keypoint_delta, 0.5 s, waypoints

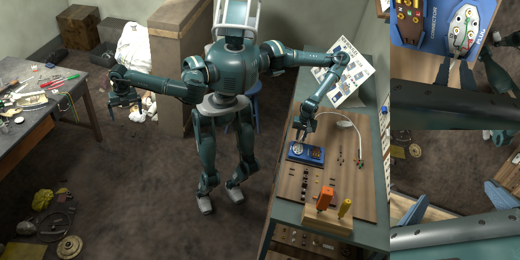R -301 907 1049, 0 100 0, 94 0 35, 110. L 539 1170 1163, 0 100 -1, -95 1 32, 20. Base. Camera 1253, 0 69 72, 100 0 0

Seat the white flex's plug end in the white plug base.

R500500500 L494500485501500505497500495 B500500500
